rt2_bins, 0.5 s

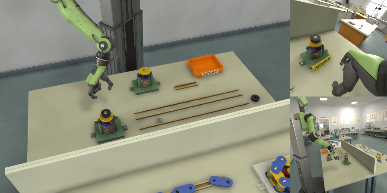R 189 -469 890, 24 7 -97, -23 -97 -13, 38, tips 15 10 114, 15 84 116, 6 43 74, -10 40 66. Base. Camera 870 -1008 1749, -44 54 -72, 78 62 -1

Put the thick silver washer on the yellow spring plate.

0 129 128 128 128 128 128 153 128 128 128 128 128 128 128 128 128 128 128 128 128 128 168
